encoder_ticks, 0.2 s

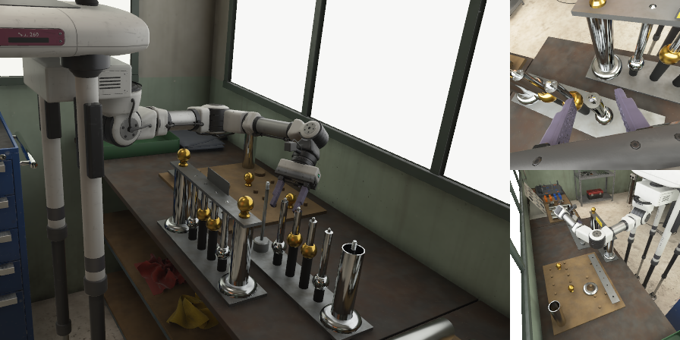R joints -15 84 84 95 52 85 76, 557 -352 1009, -64 -31 -71, -42 91 -1, 55. Torso joints 683. Base. Camera -270 -1229 1563, 59 72 -36, 79 -60 9
1874,3002,3001,3126,2641,3012,2909,55,683,0,0,2048

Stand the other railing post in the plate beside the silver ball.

1850,3038,2955,3139,2603,3020,2851,55,683,0,0,2048
